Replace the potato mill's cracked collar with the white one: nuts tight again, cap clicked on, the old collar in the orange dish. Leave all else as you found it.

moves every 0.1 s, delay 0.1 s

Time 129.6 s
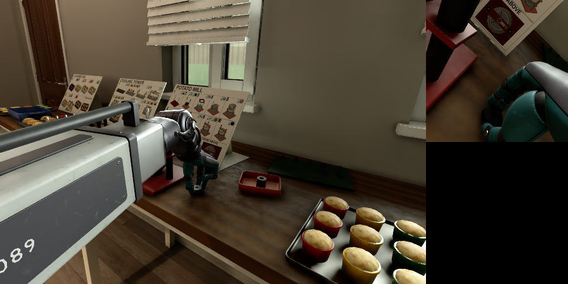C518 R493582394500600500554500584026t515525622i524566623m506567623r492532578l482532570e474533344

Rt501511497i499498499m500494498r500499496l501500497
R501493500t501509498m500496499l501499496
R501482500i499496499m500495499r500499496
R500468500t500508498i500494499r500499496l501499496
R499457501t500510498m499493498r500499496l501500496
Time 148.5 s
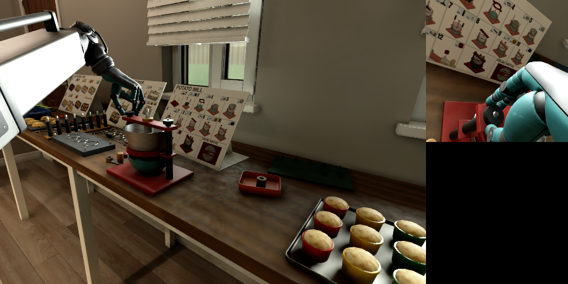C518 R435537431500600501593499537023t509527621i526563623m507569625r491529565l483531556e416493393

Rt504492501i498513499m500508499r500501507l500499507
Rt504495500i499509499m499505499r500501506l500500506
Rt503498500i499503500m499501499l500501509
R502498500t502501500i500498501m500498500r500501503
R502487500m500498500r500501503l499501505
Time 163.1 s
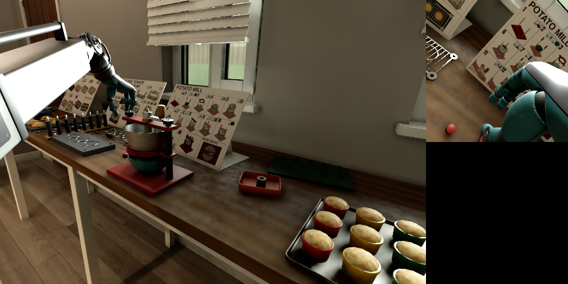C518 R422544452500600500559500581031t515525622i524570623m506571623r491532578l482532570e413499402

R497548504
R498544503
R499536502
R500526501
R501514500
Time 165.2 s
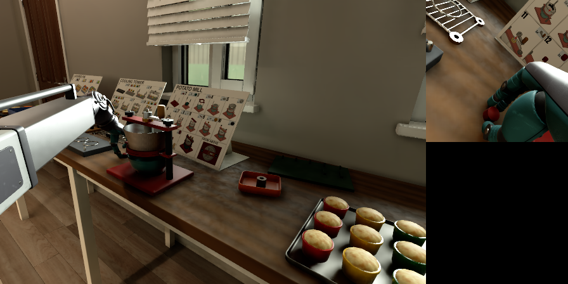C518 R420582453500600500559500581021t515529622i524564623m506566623r491532578l482532570e412532404

Rt500504500i500495499m500495500
Rt500500499i500502500m500495500
Rt500499499m500495500
Rt501503499i499500500m500499499
Rt501509498i500497500m500498499r500499498l501500499
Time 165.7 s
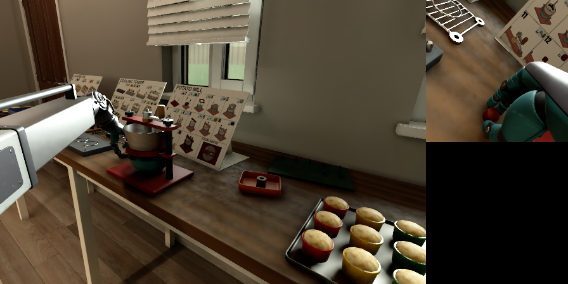C518 R420582453500600500559500581016t515530622i524563623m507560623r491532578l482532570e412532404

R501497500t501510498i500496500r500499496l501499496
R501487500t500507498l502499496
R501476500t500506498i499496499m499496498r500499496l502499496
R502464499t500507498i499495499m499495498r500499496l502500496
R503455498r500499496l501499496
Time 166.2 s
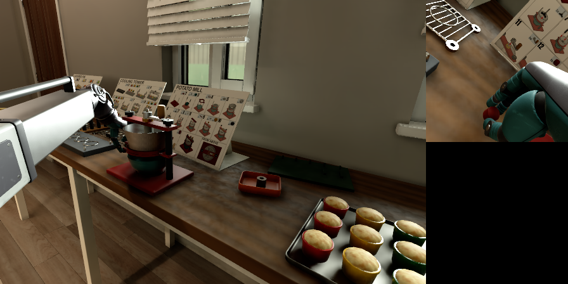C518 R420575453500600500559500581013t515533622i524561623m506561623r491530574l483531565e412527404

R504450497t500508498r500499496l501499496
R506449496t501509497r500499496l501500496
R507449494t501511497m500495498r500499496
R507449493t501512496i499495499r500499496
R509450492r500499496l500500498
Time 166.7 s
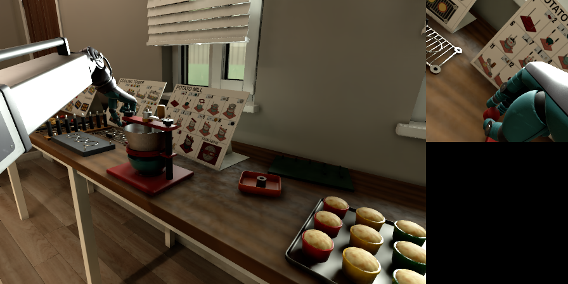C518 R422548451500600500559500581012t515533622i524561623m506560623r492529569l484531559e414505402

R512452490r500500496
R518456485r500500496
R524462479
R530471472500499500500
R534479468
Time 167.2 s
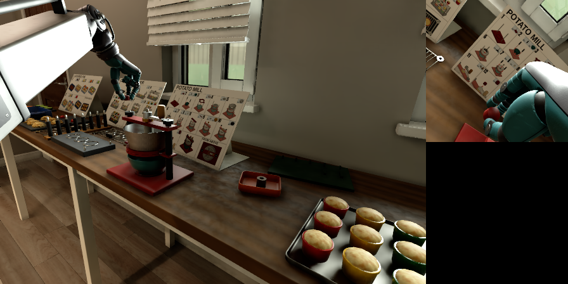C518 R431524442500600500558500581012t514533622i524561623m506560623r492528565l483531557e420483395

R536485466
R536489466
R536491467
R533494470
R524501478
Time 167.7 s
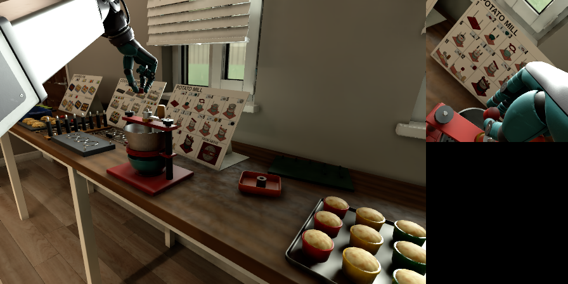C518 R449517424500600500558500582012t514533622i524561623m506560623r492528565l483531557e436477377

R515508488
R508508495t501509497m500496498r500501497
Rt501507498i499496499
hold
Rt501508498m500497499r500500499
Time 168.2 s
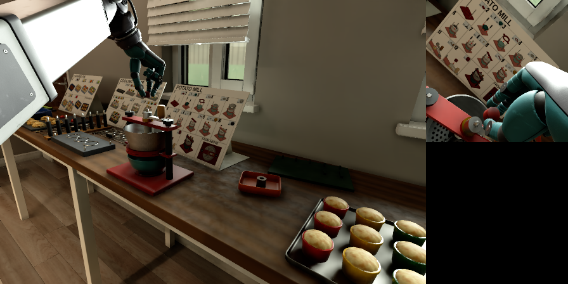C518 R454520418500600500558500582013t515532622i523561622m506560622r492529564l483531556e442479370

R501501500
R501509499
R501517498
R501518499
R501515500
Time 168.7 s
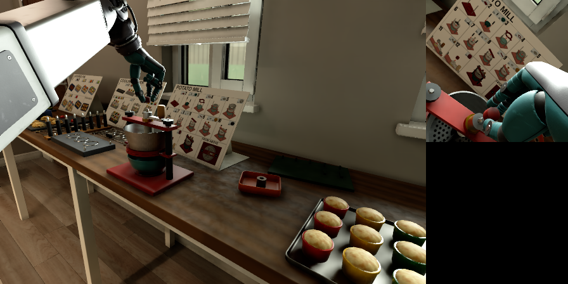C518 R454524418500600500558500582013t514532622i523561622m506560623r492529565l483531556e441483370

R501512500
R501509500
R501505500
hold
hold
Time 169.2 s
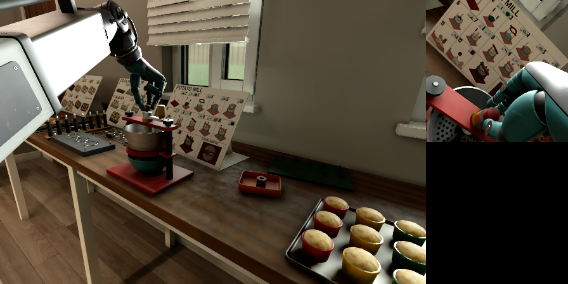C518 R454529418500600500558500582013t514532622i523561622m506560623r492529565l483531556e441488369

Rt501511496i499495499m500496498l500500502
R502501500t502518493i499491497m500492496r499501499
R502503500t503522491i498489497m499490496
R501506500i498488497m499490496r500500498l501500501
R501507500t502522491m499490496l501500500
R501507500t503523490i498487496m500489495
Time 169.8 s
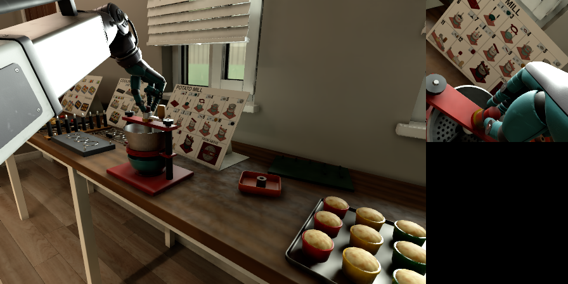C518 R454531418500600500558500581011t515534621i523560622m506559622r492529565l483531557e441489369

R501507500t503526488i498485495m500488494
Rt504529487i498483495m500487494
Rt504530485m499486493
Ri497483494
hold
hold
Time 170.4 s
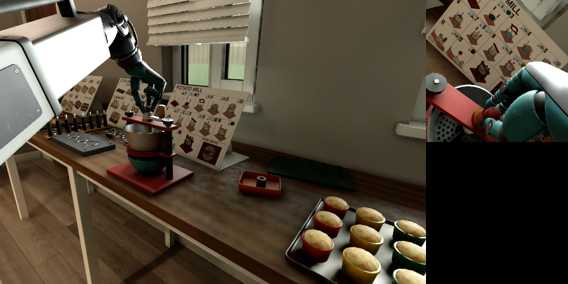C518 R454531418500600500558500581009t514534621i525559622m506558622r492529564l483530557e441490369

hold
R502503501
R502500501
R501497500
R501495500
R501495500t504523490i497488496m499490495l501501500
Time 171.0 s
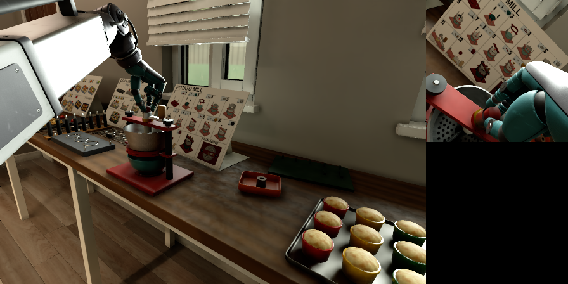C518 R454530418500600500558500582009t514534621i525559622m506559622r492529564l483530557e441489369

hold
Rt504526488i496486495m500488494
Rt505529486i496483494m500486493
Rt504523490i497487496m500489495
Rt501508498i500495499m499496499r500500499
R502498500t499500500i501500500m499500500r500500501
Rt499500500i501500500m499501500r499500500
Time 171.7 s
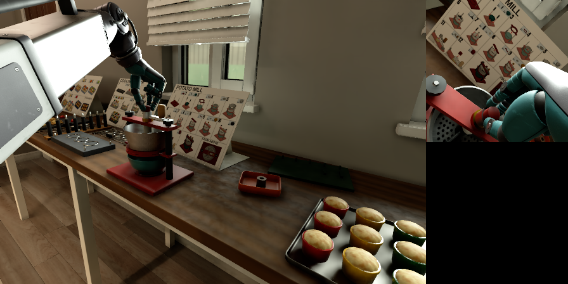C518 R454530418500600500558500582011t515533622i524560622m506559623r493529564l483531556e441488369

R501498500t500500499i500501500r499500500
Rt500500499i500501500m500501499r500500499
Rt500498499i500503500m500503499
Rt501493500i500508500m500507500r500500503l500500502
Rt501490500i499511500m500510500r499501506l500500508
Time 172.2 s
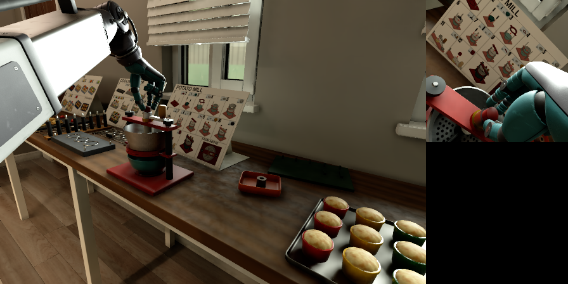C518 R454529418500600500558500582016t514531622i525563623m506562622r493529564l483531556e441488369

Rt501490500i499512500m500511500l500499508
Rt500494500l500500506
R501499500i500503500m501504500r500500505l500500503
R501490500i500499500r500500505l500500502
R502478500l500500502
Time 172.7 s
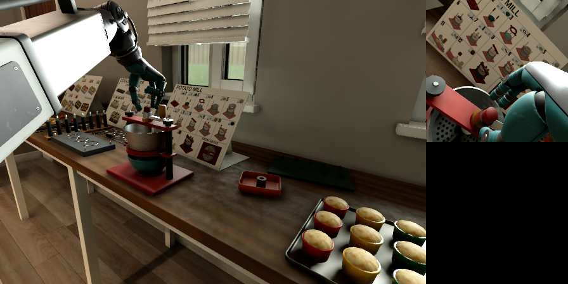C518 R454529418500600500558500582040t515520622i524576623m506575622r492530572l483531564e441488369

R508467497r499502504l500502506
R516461493
R526466488
R534476484
R533485484l500500501
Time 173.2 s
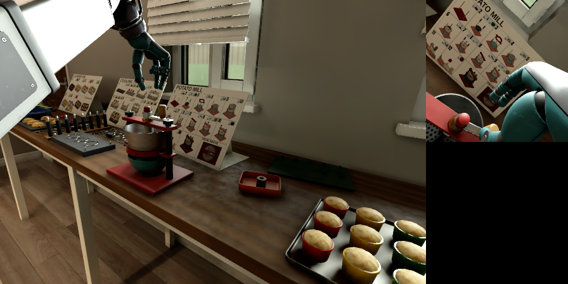C518 R460513415500600500558500581040t515520622i524575623m507575622r491532579l482532570e447474367

R527489487
R516494493
hold
hold
hold
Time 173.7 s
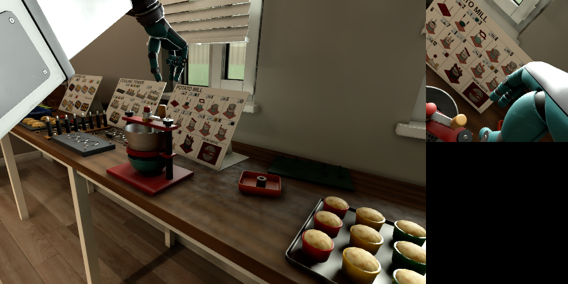C518 R471508409500600500558500582040t515520622i524575623m507575622r491532579l482532570e455470362

hold
hold
hold
hold
hold
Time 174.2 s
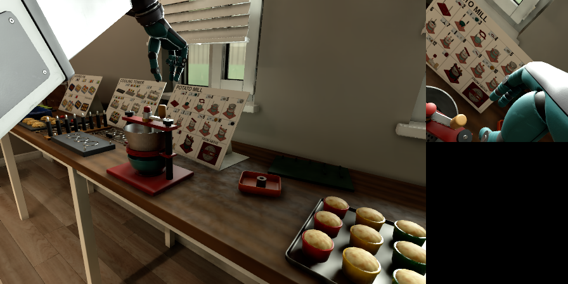C518 R471508409500600500558500581040t515520622i524575623m507575622r491532579l482532570e455470362

hold
hold
hold
hold
hold
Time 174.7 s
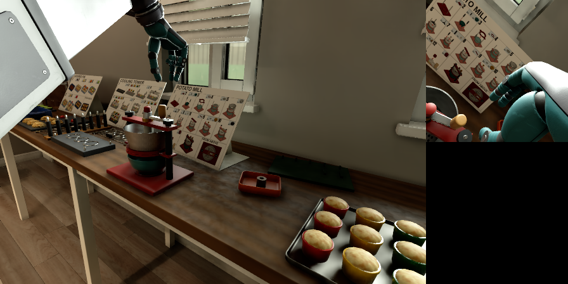C518 R471508409500600500558500581040t515520622i524575623m507575622r491532579l482532570e455470362

done
